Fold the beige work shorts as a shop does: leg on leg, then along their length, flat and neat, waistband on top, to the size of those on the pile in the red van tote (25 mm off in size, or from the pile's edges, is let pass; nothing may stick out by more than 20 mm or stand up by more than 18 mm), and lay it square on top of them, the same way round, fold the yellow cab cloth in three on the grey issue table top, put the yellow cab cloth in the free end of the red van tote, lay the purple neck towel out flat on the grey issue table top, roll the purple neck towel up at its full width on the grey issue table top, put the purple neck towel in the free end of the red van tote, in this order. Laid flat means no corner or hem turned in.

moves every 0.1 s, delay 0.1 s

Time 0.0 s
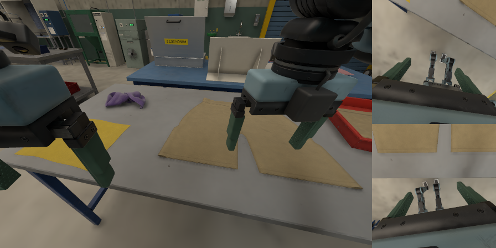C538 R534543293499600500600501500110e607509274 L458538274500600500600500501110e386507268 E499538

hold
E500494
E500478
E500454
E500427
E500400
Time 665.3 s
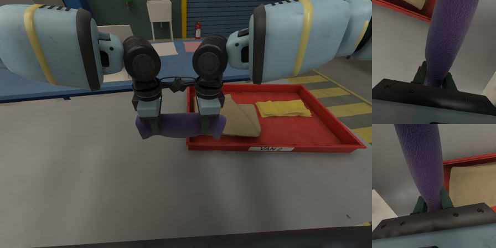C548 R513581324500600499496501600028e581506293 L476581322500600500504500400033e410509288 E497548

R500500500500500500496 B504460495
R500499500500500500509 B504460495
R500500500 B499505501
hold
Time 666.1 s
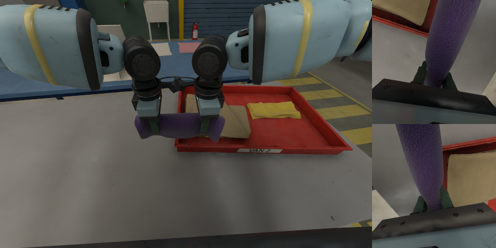C548 R514581323501600500496500600028e584506293 L476582323502600500504500400033e413509289 E497548

hold
hold
hold
hold
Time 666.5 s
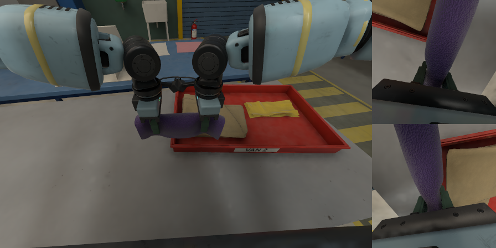C548 R513581324500600499496501600028e582506293 L476581322501600500504500400033e411509288 E497548

R501500500 B500500500
hold
L498500500
hold
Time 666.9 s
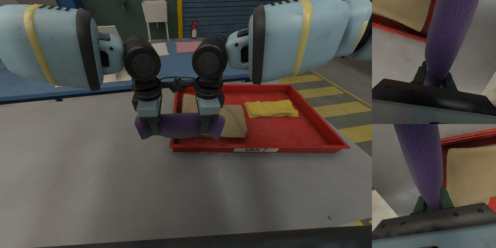C548 R513581323500600499496501600028e581506293 L476581322500600500504500400033e410509288 E497548

hold
hold
hold
R500499501500500500497 L500499501
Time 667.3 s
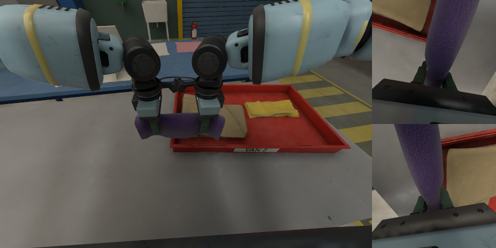C548 R513581323500600499496501600028e581506293 L476581322500600500504500400033e410509288 E497548

R500497502 L500497502
R500497503 L500496502
R500497503 L500496502
R500497502 L500497503
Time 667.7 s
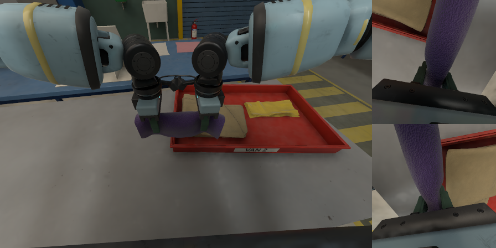C548 R513580324500600499496501600027e581506293 L476581323500600500504500400033e410508288 E497548

R500497502 L500497503
hold
R500499500
hold
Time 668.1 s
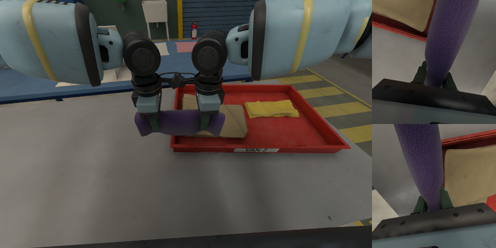C548 R513579325500600499496501600027e581506293 L476579324500600500504500400033e410508288 E497548

hold
hold
hold
hold
L500500499
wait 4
B500499500
B501496500
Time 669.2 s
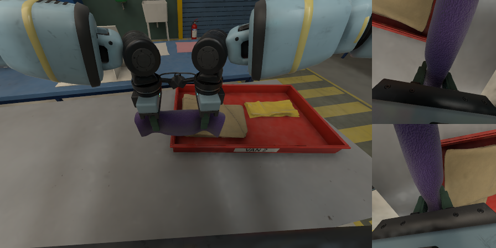C548 R513579325500600499496501600027e581506293 L476579323500600500504500400033e410508288 E497548

B501493499
B502490499
B502487499
B503484499
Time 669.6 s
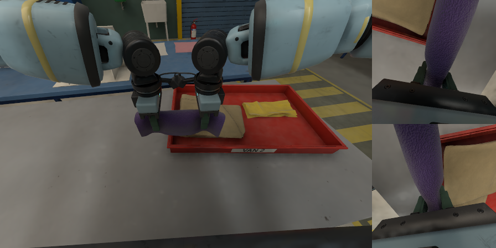C548 R513579325500600499496501600027e580506293 L476579323500600500504500400033e409508288 E497548

B503481498
B504478498
B504475498
B505473498
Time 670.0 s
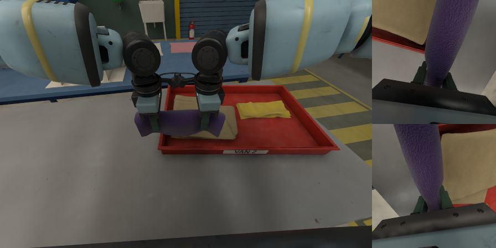C548 R513579325500600499496501600027e579506293 L476579323500600500504500400033e409508287 E497548

B505471497
B505469497
B506467497
B506465497
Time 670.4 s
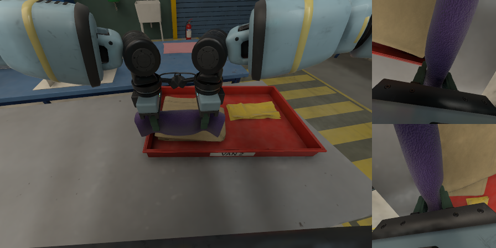C548 R513579325500600499496501600027e579506293 L476579323500600500504500400033e408508287 E497548

B506464497
B507463497
B507462497
B507461497
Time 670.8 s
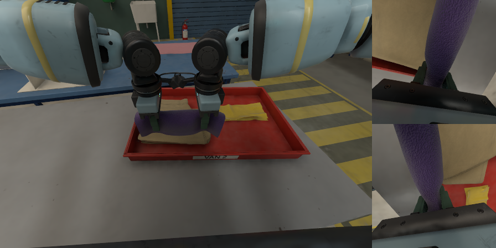C548 R513579325500600499496501600027e579506293 L476579323500600500504500400033e408508287 E497548

B507460496
B507460496
B507460497
B507460497
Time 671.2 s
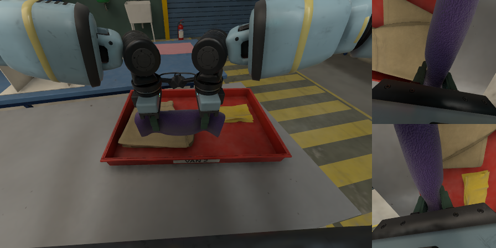C548 R513579325500600499496501600027e578506293 L476579323500600500504500400033e408508287 E497548

B506461497
B506461496
B506462496
B507464497
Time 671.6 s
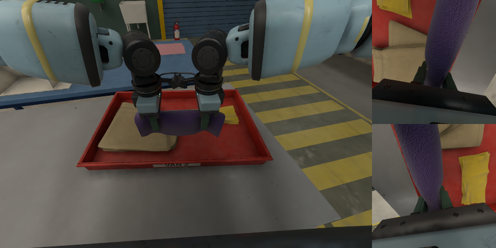C548 R513579325500600499496501600027e578506293 L476579323500600500504500400033e408508287 E497548

B506466497
B506467497
B505468497
B505471498
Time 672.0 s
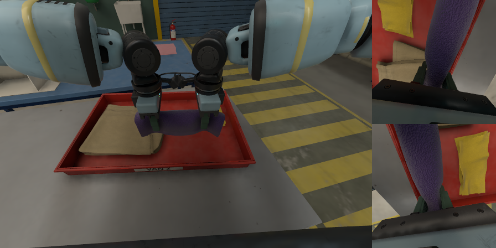C548 R513579325500600499496501600027e579506293 L476579323500600500504500400033e408508287 E497548

B505473498
B505476498
B504478498
R500500500 B503481498
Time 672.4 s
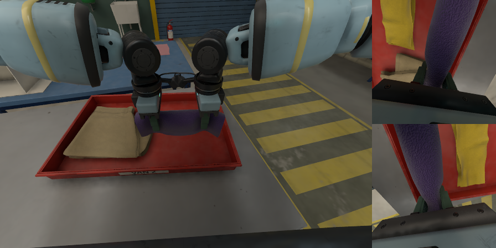C548 R513579325500600499496501600027e579506293 L476579323500600500504500400033e409508287 E497548

B502484499
B502487499
B502490499
B502493499
